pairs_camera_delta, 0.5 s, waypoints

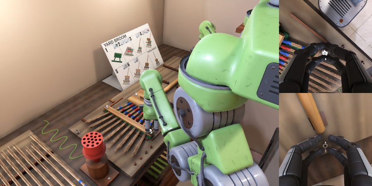R 393 -199 1434, -4 74 67, -50 -60 63, 12, tips 19 -14 147, 18 14 147, -18 14 147, -18 -14 147. L 54 154 918, 5 80 60, -3 60 -80, 0, tips 18 6 146, 18 -7 146, -18 -7 146, -18 8 146. Base. Camera 748, -2 -80 -60

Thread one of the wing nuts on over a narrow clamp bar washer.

R: position x=+0 y=+0 z=+0 rotation rx=-0.1 ry=+0.0 rz=+0.0 grip=+1 thumb thumb_x=+0 thumb_y=+0 thumb_z=+0 index index_x=+0 index_y=+0 index_z=+0 middle middle_x=+0 middle_y=+0 middle_z=+0 ring ring_x=+0 ring_y=+0 ring_z=+0 | L: position x=-6 y=+5 z=-4 rotation rx=+0.7 ry=+53.1 rz=+39.9 grip=+1 thumb thumb_x=+0 thumb_y=-3 thumb_z=-1 index index_x=+0 index_y=+4 index_z=-2 middle middle_x=+0 middle_y=+3 middle_z=-1 ring ring_x=+0 ring_y=-5 ring_z=-2 | base forward=+0 left=+0 turn_left=+0.0
